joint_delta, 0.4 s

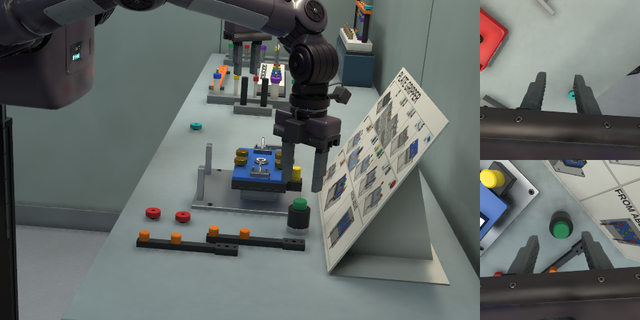R joints 115 19 -132 64 -70 35 77, 617 -210 98, 0 0 -100, 83 -56 0, 56. L joints 145 54 -133 110 -84 28 88, 441 304 182, 0 0 -100, -74 -67 0, 36. Torso joints 678. Base. Camera 653 -1411 525, -12 94 -32, 99 14 6

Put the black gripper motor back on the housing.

R486505504501511484512501 B500500500
